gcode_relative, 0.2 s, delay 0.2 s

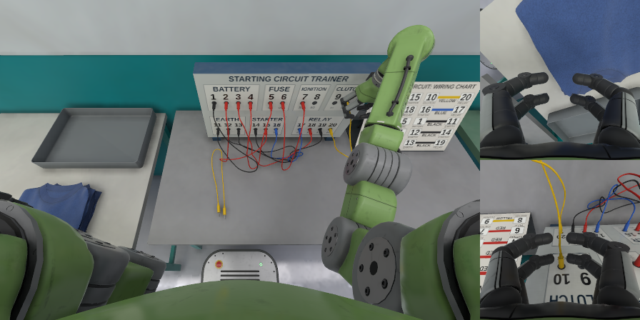R 583 -399 1079, 10 -1 -99, 1 100 0, 17, tips 19 -17 131, 18 16 130, -18 17 131, -18 -17 130. L 248 643 977, 7 -3 -100, 44 90 0, 33, tips 18 25 131, 18 -24 131, -18 -24 131, -18 24 131. Base. Head 0 60. Camera 102 1 1595, 50 0 -87, 0 -100 0

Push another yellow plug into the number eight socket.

T1 G91 G1 X-14.4 Y37.0 Z5.2 A0.3 B-3.1 C-11.1 S16.8
T1 M100 (thumb) 0.0 -0.9 -0.2
T1 M100 (index) 0.0 0.6 -0.3
T1 M100 (middle) 0.0 1.4 0.2
T1 M100 (ring) 0.0 -1.4 0.3
T2 G91 G1 X-0.4 Y-0.1 Z0.2
